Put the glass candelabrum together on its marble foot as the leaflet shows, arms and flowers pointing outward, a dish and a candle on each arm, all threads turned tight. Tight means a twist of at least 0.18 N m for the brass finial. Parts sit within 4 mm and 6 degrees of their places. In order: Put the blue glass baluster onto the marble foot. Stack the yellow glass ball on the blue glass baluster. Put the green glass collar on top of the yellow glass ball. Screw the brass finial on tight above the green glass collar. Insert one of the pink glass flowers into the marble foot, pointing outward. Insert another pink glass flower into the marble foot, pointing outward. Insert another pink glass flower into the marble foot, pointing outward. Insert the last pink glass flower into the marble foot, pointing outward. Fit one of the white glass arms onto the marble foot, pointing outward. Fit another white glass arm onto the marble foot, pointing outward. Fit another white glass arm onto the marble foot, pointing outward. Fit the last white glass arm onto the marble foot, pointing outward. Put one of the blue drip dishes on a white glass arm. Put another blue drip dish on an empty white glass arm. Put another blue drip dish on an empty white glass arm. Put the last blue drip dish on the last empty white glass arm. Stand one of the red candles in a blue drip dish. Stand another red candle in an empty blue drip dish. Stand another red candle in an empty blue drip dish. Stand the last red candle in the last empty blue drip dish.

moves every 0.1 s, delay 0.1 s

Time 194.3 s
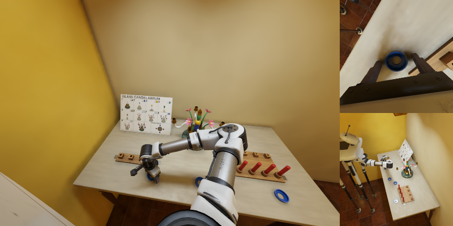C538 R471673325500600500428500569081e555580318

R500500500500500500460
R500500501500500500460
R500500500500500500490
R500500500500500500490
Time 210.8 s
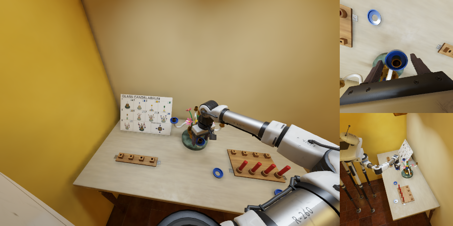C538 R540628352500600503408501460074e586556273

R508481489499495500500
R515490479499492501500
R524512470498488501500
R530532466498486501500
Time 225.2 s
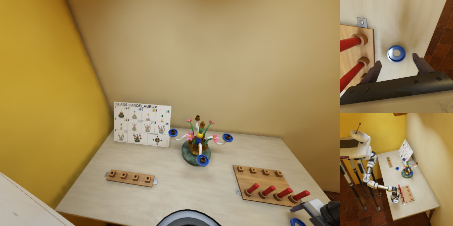C538 R638662269500600500521500402085e582584201

R500500500
R500501500
R501508500
R502515499500500499500
R502519499
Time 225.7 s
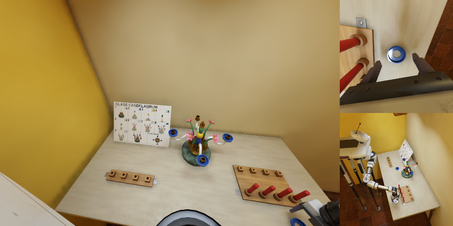C538 R639664269500600500521500402085e582585201

R501518500
R501514500
R500510500
R500506500
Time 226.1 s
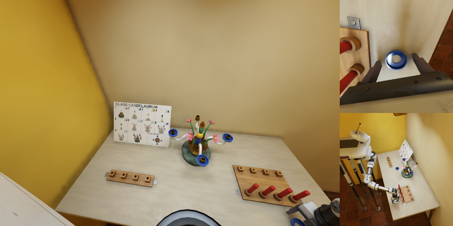C538 R639671269501600500521499402085e582588202

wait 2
R500500500500500500460
R500500500500500500460
R500500500500500500460
hold
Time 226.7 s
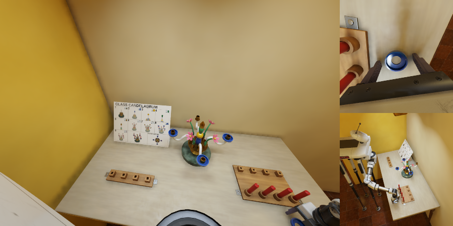C538 R639672269501600500521499402085e582589203

R500500500500500500460
R500500500500500500460
R500500500500500500490
R500500500500500500490
R500500500500500500490
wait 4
R499490501
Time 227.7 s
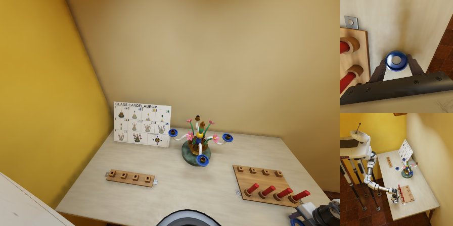C538 R639672269501600500521499402056e582589203

R497479502500499500500
R491466506500497500500
R485458511500496501500
R479451518500495502500e500477498
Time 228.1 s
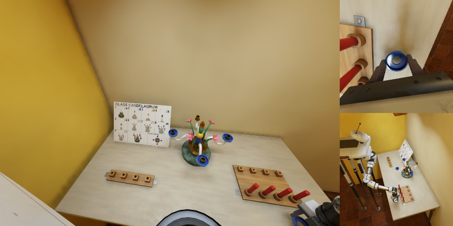C538 R637664270501600500523500403056e582585201

R475448524500493502500
R472449531500492501500
R471452536501493501500
R471456542501493501500
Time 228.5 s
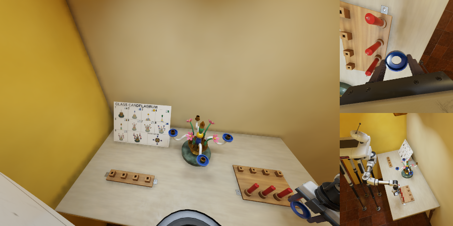C538 R627642280499600500532500405056e583574202

R472460546500493501500
R472466550500494501500
R473470553500494501500
R473473554500494500500
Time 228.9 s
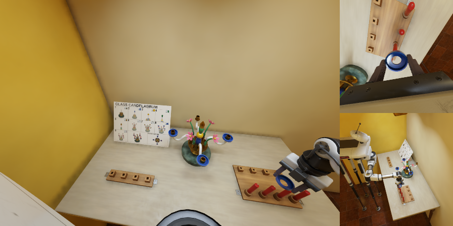C538 R615625300498600501541501409056e587565214

R473475556500494500500
R474478557500495499500
R474480558501495499500
R473482558501495500500
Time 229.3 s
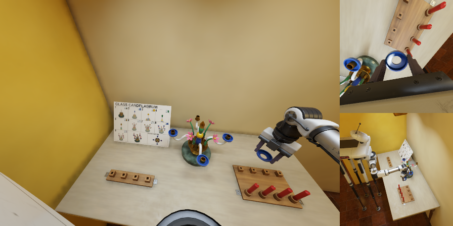C538 R604614324499600500549501413056e591559235

R473483558500495500500
R472485559500495499500
R471486559501494499500
R470488558501494499500
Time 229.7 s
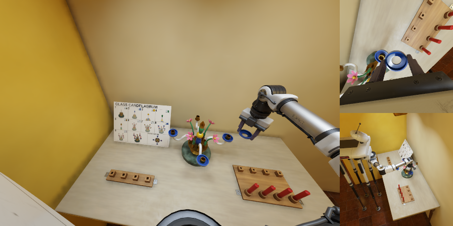C538 R592607349499600500555500417056e589556259

R468490558500495499500
R465494557500495499500
R463497555500494499500
R459504551500494500500
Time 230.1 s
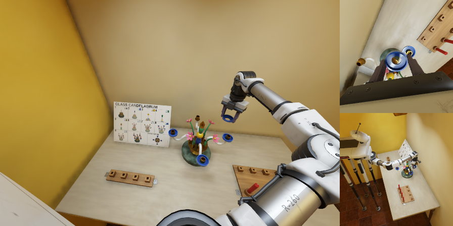C538 R578602374500600499562500421056e580555285

R455511546500494500500
R454519539500494500500
R456524531499495500500
R464526522499496500500
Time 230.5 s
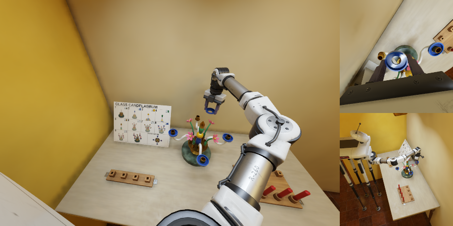C538 R559606394500600498569499427056e567558305

R474526514500497500500
R485522507
R492518503500499500500
R497510501
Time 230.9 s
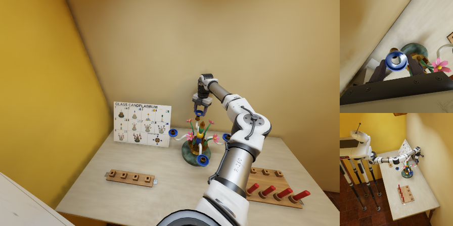C538 R548617401500600497572498430056e560563313

hold
hold
hold
hold
R500500501
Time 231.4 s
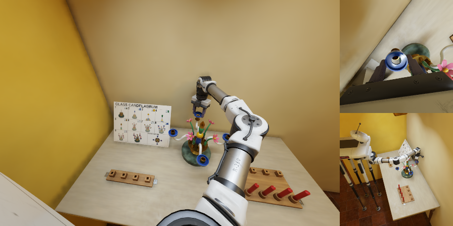C538 R547619401500600497572498431056e560565314

R501501502
R502503503
R502503503
R501502501
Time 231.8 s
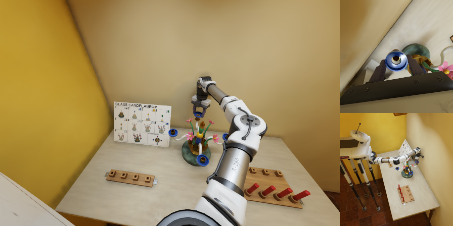C538 R547620402500600497572498431056e559565314

R500502500
R500504500
R500506500
R500506500
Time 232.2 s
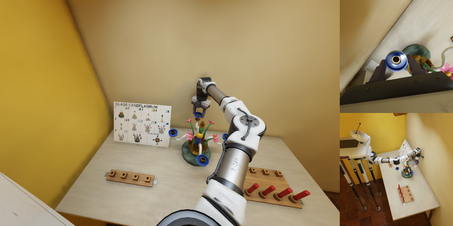C538 R547622402500600497572498431056e559566314

R500505500
R500505500
R500506500
R500506499
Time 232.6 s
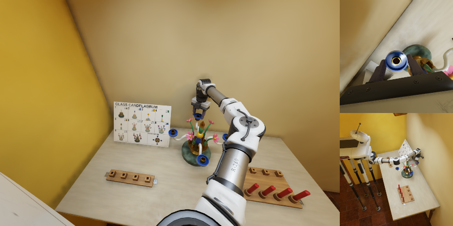C538 R547624402500600497572498431056e559567314

R499506499
R500506499
R500506499
R500505499
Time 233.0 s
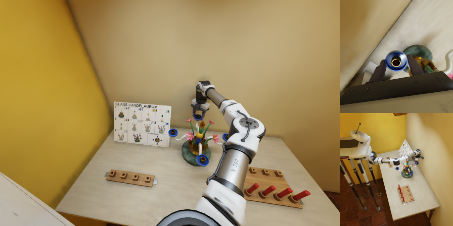C538 R547627402500600497572498431056e560568314

R500504500
hold
hold
R500500499500500499518
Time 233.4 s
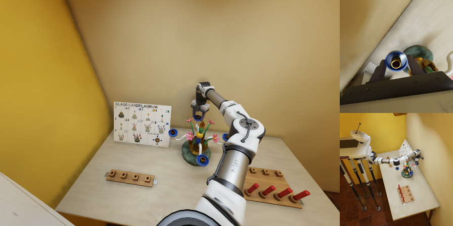C538 R547628402500600497572498431056e560569314

hold
R500500499500500500500
hold
R500500500
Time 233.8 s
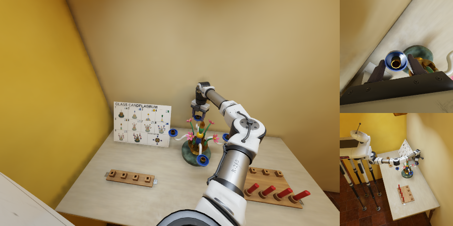C538 R547628402500600498572498431068e560569314

hold
hold
hold
R500491500
R502481500
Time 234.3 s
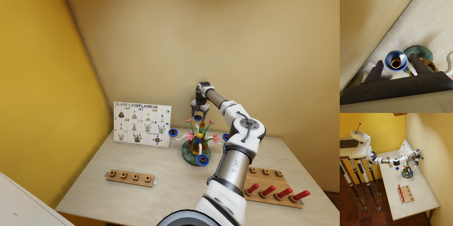C538 R547628402500600498572498431074e560569314

R510474497501499500500
R522473493501499499471
R538478486502498499500
R548485478503498499500
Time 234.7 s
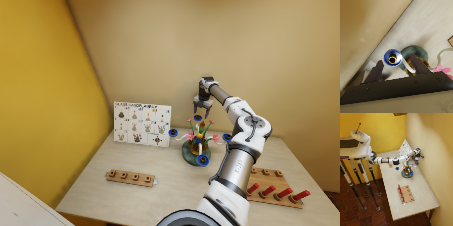C538 R552618401501600499573498432074e562564312

R552491470503499499500
R550495464502500499500
R545499457501500500500
R540500453501501501500
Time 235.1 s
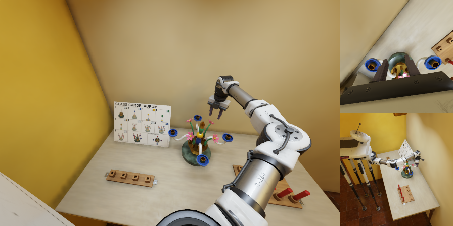C538 R573614388503600503574500433045e575561297

R537501450
R534503448501501501500
R530505446500501501500
R528506445
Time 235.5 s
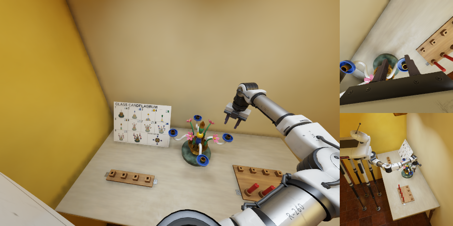C538 R589614367502600505573502432045e587561274

R526508444499501501500
R525510443
R524511443
R523512443498500501500
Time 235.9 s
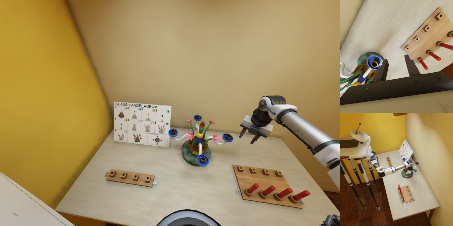C538 R600618343501600504572502431045e592562250

R521514443
R520516444498500500500
R519517447498500500500
R517518452
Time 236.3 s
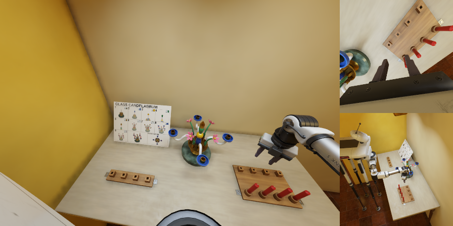C538 R609624318501600503572501431045e591565228

R514520462498500501500
R510520472
R506518484
R502516492
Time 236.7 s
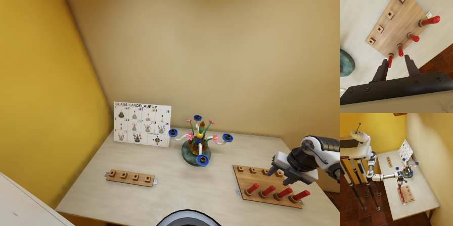C538 R615632301500600500572501431045e588569215

R500509497
hold
hold
R501507499500500499500
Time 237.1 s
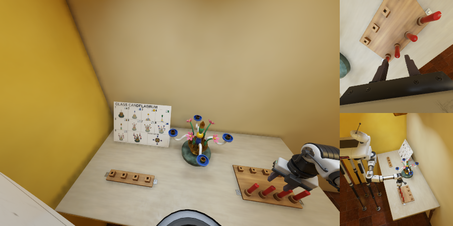C538 R616636299500600500572500431045e588571213

R501515498500500498500
R500522498
R500524499
R500523500
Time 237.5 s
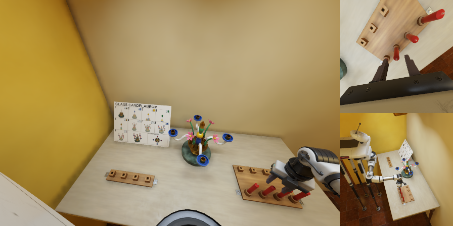C538 R616642298502600500572499431045e588573213

R500518500
R500513500
R500509500
R500505500
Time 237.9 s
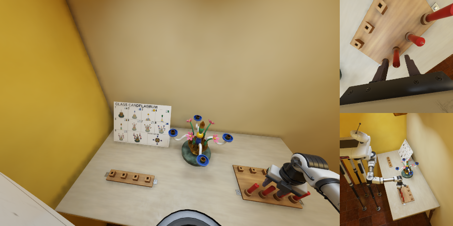C538 R616650298501600500572499431045e588577213

R500502500
hold
R500500500500500500460
R500500500500500500460
R500500500500500500460
hold
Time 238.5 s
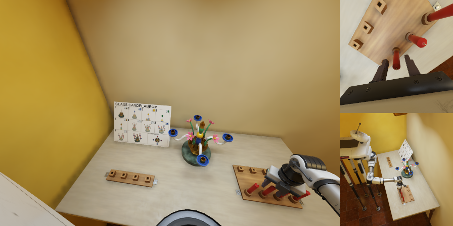C538 R616651298502600500572499431045e588578214

hold
R500500500500500500466
hold
hold
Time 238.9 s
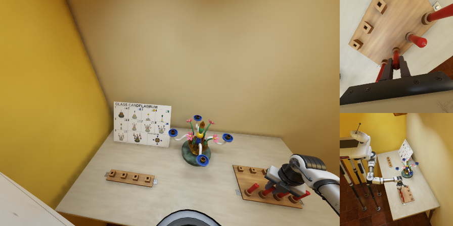C538 R616651298502600500572499431017e588578214

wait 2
R500492500
R500484500
R500480500
R499479501
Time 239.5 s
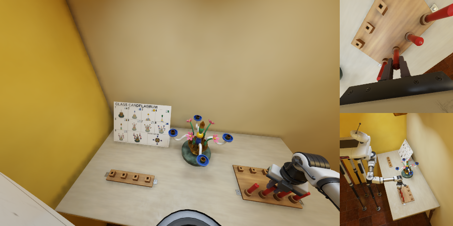C538 R616647298502600500572499431017e588576213

R497474508500500499500
R494470517500500498500
R489466530500500497500
R485465541501500495500
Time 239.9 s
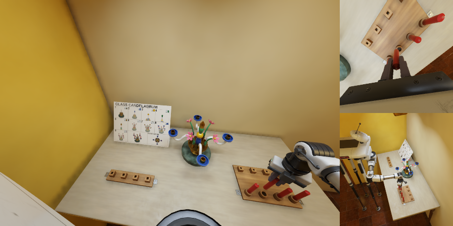C538 R614635303504600500572498431017e588570215

R482465547501500494500
R481466550501500494500
R480467552501500495500
R479468552501500495500
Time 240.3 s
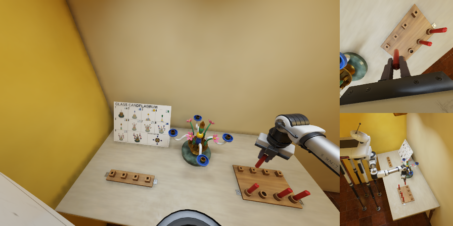C538 R607620324512599501572492431017e591561231

R478469552501500495500
R477471552501500496500
R475473553501500497500
R472476553
